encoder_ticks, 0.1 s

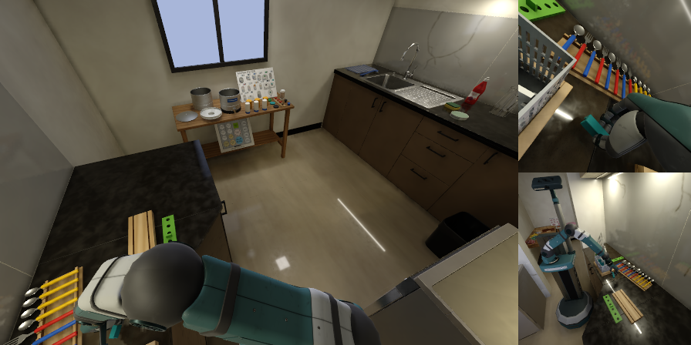R joints -77 50 90 15 -18, 190 591 59, 14 -22 -97, -3 97 -22, 10, tips 16 36 123, 23 61 125, 7 61 125. Torso joints 694. Base. Camera 22 165 820, 72 -7 -69, -10 -100 0
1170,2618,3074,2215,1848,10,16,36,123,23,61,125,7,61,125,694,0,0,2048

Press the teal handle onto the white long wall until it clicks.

1170,2619,3073,2216,1848,0,19,67,108,21,44,118,5,45,117,694,0,0,2048
